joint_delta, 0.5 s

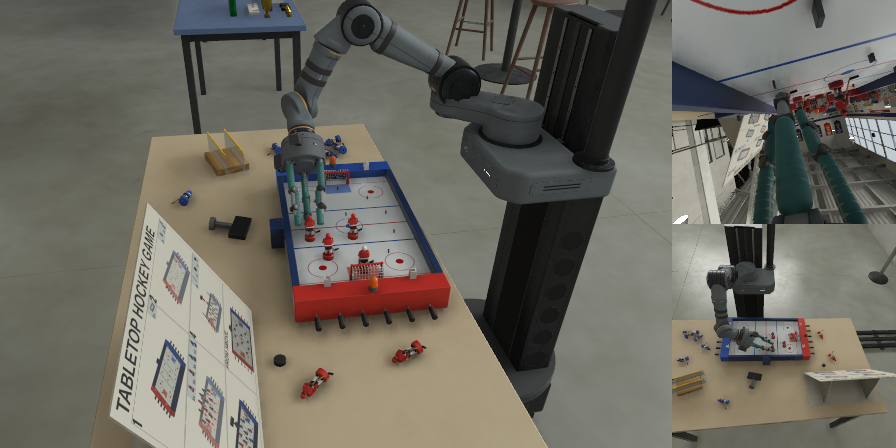R joints 40 -40 52 101 57 68 -16, 580 141 71, 5 82 -57, -88 -23 -41, 40. Torso joints 703. Base. Camera 723 1150 739, -16 -82 -55, -98 19 1

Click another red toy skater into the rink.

R507517419504423543566501 B500500500
